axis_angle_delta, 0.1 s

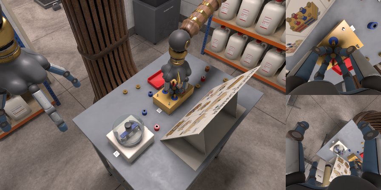R 412 -628 372, 0 0 -100, 10 99 0, 195, tips 0 -110 179, 109 0 179, 0 109 179, -109 0 179. L 553 -130 82, 0 0 -100, -8 -100 -1, 17, tips 0 18 179, 18 0 179, 0 -19 179, -19 0 179. Base. Camera 868 -687 816, -43 46 -78, 76 65 -5

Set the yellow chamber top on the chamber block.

right position: 0.0 0.0 0.0; thumb: 0.0 0.0 0.0; index: 0.0 0.0 0.0; middle: 0.0 0.0 0.0
left position: 0.0 0.0 -0.1; rotation: 0.70 0.71 -0.08 0.1; gripper: 2.0; thumb: 0.0 0.2 -0.1; index: 0.1 0.0 -0.1; middle: 0.0 -0.1 -0.1; ring: -0.2 0.0 -0.1
base: 0.0 0.0 0.0
